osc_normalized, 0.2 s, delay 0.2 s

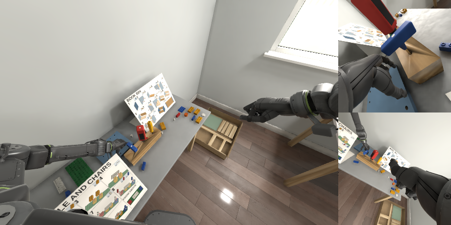R 408 -230 1242, 4 2 -100, 64 76 4, 0, tips 62 72 57, 17 35 53, 4 50 70, -8 32 49, -17 32 46. L 450 341 824, 1 1 -100, -91 41 0, 40, tips 13 -1 105, 18 -78 105, 5 -29 64, -8 -27 56, -17 -29 51. Base. Camera 132 10 1556, 68 8 -73, 12 -99 0

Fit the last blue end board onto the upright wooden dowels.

[0.000, 0.000, 0.000, 0.000, 0.000, 0.000, 1.00, 0.000, 0.000, 0.000, 0.000, 0.000, 0.000, 0.000, 0.000, 0.000, 0.000, 0.000, 0.000, 0.000, 0.000, 0.000, 0.000, 0.001, -0.061, 0.000, 0.000, 0.000, 0.02, 0.000, 0.000, 0.000, 0.000, 0.000, 0.000, 0.000, 0.000, 0.000, 0.000, 0.000, 0.000, 0.000, 0.000, 0.000, 0.000, 0.000, 0.000]
